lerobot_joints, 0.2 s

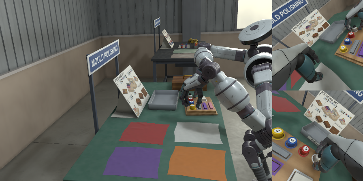R joints 133 9 -92 118 59 -86 92, 564 238 55, 0 -1 -100, 94 34 0, 38, tips 21 29 153, 30 88 155, 6 87 154. L joints 17 60 61 122 83 -100 -2, 463 599 137, 0 -1 -100, -98 17 0, 42, tips 21 -26 153, 30 -89 155, 5 -89 154. Torso joints 292. Base. Camera 111 2077 733, 41 -85 -31, -91 -42 -6
{"right_j1.pos": 132.9, "right_j2.pos": 8.6, "right_j3.pos": -92.2, "right_j4.pos": 117.8, "right_j5.pos": 59.0, "right_j6.pos": -86.1, "right_j7.pos": 91.6, "right_grip.pos": 32, "right_thumb_x.pos": 20.9, "right_thumb_y.pos": 28.6, "right_thumb_z.pos": 153.5, "right_index_x.pos": 30.4, "right_index_y.pos": 87.7, "right_index_z.pos": 154.9, "right_middle_x.pos": 5.7, "right_middle_y.pos": 87.1, "right_middle_z.pos": 154.3, "left_j1.pos": 17.4, "left_j2.pos": 59.7, "left_j3.pos": 61.0, "left_j4.pos": 121.6, "left_j5.pos": 83.0, "left_j6.pos": -100.2, "left_j7.pos": -2.1, "left_grip.pos": 36, "left_thumb_x.pos": 21.2, "left_thumb_y.pos": -26.3, "left_thumb_z.pos": 153.3, "left_index_x.pos": 30.0, "left_index_y.pos": -89.2, "left_index_z.pos": 154.6, "left_middle_x.pos": 5.5, "left_middle_y.pos": -89.0, "left_middle_z.pos": 154.2, "t1.pos": 291.7, "forward.pos": 0.0, "left.pos": 0.0, "turn_left.pos": 0.0}

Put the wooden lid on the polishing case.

{"right_j1.pos": 133.3, "right_j2.pos": 8.7, "right_j3.pos": -91.6, "right_j4.pos": 117.7, "right_j5.pos": 59.7, "right_j6.pos": -86.5, "right_j7.pos": 91.3, "right_grip.pos": 32, "right_thumb_x.pos": 21.1, "right_thumb_y.pos": 28.0, "right_thumb_z.pos": 153.5, "right_index_x.pos": 30.3, "right_index_y.pos": 87.5, "right_index_z.pos": 154.9, "right_middle_x.pos": 5.8, "right_middle_y.pos": 87.2, "right_middle_z.pos": 154.3, "left_j1.pos": 17.4, "left_j2.pos": 59.7, "left_j3.pos": 61.0, "left_j4.pos": 121.6, "left_j5.pos": 83.0, "left_j6.pos": -100.3, "left_j7.pos": -2.1, "left_grip.pos": 36, "left_thumb_x.pos": 21.5, "left_thumb_y.pos": -26.0, "left_thumb_z.pos": 153.3, "left_index_x.pos": 29.9, "left_index_y.pos": -89.8, "left_index_z.pos": 154.6, "left_middle_x.pos": 5.5, "left_middle_y.pos": -88.3, "left_middle_z.pos": 154.2, "t1.pos": 291.7, "forward.pos": 0.0, "left.pos": 0.0, "turn_left.pos": 0.0}
